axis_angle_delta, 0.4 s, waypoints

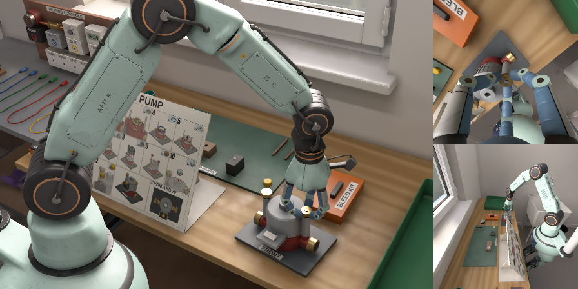R 321 -339 130, 0 0 -100, -98 -21 0, 18, tips 0 -17 145, 16 6 145, -13 11 145. Base. Camera -443 -704 936, 63 50 -59, 57 -82 -7

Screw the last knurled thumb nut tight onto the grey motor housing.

position: 0.0 -0.1 0.1; rotation: 0.00 0.00 -1.00 10.8; gripper: 2.7; thumb: 0.0 3.0 -2.0; index: -4.1 -1.8 -3.5; middle: 3.4 -2.5 -3.2
base: 0.0 0.0 0.0
